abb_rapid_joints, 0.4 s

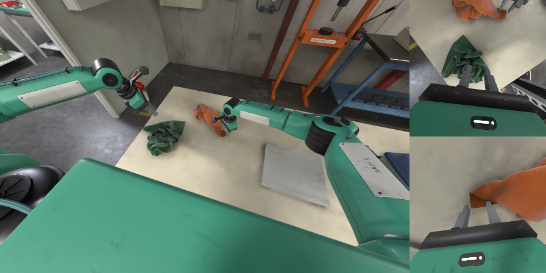R joints 75 4 -103 64 81 -67 -73, 647 55 831, 5 5 -100, 69 72 7, 40. L joints 81 86 -82 126 90 -66 -3, 476 371 1068, 29 -27 -92, -68 -73 0, 30. Torso joints 710. Base. Head 17 54. Camera 124 24 1491, 55 17 -82, 30 -95 0
T_ROB_R: MoveAbsJ [75.1,4.2,-103.0,64.1,80.8,-66.9,-73.1], vmax, fine, tool0;
T_ROB_R: g_MoveTo 39.9;
T_ROB_L: MoveAbsJ [80.8,86.0,-82.0,126.4,89.7,-66.4,-2.7], vmax, fine, tool0;
T_ROB_L: g_MoveTo 30.3;
Set_torso [710.5];
Set_base [0.0,0.0,0.0];
Set_head [17.3,54.5];

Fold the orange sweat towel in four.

T_ROB_R: MoveAbsJ [75.0,4.2,-103.1,64.1,80.6,-66.6,-73.1], vmax, fine, tool0;
T_ROB_L: MoveAbsJ [80.9,86.0,-81.9,126.3,89.7,-66.5,-2.7], vmax, fine, tool0;
